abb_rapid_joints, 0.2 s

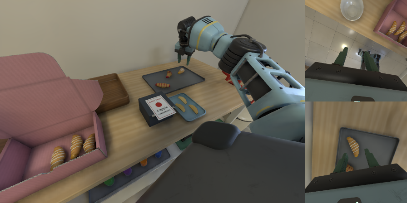R joints 137 55 -94 45 -105 92 -114, 599 -657 90, 7 -29 -96, -98 -19 -1, 51. L joints 158 68 -78 124 -60 114 -116, 364 314 233, 13 1 -99, 0 -100 -1, 50. Torso joints 280. Base. Head -41 43. Camera 215 -54 365, 55 -47 -68, -65 -76 0
T_ROB_R: MoveAbsJ [137.2,55.4,-93.9,44.6,-105.2,92.1,-113.5], vmax, fine, tool0;
T_ROB_R: g_MoveTo 51.2;
T_ROB_L: MoveAbsJ [158.4,67.5,-77.7,123.6,-60.0,113.6,-116.4], vmax, fine, tool0;
T_ROB_L: g_MoveTo 49.7;
Set_torso [279.7];
Set_base [0.0,0.0,0.0];
Set_head [-40.5,43.2];

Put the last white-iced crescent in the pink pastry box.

T_ROB_R: MoveAbsJ [136.8,55.1,-93.9,43.9,-105.1,91.5,-114.2], vmax, fine, tool0;
Set_base [0.1,0.1,0.0];
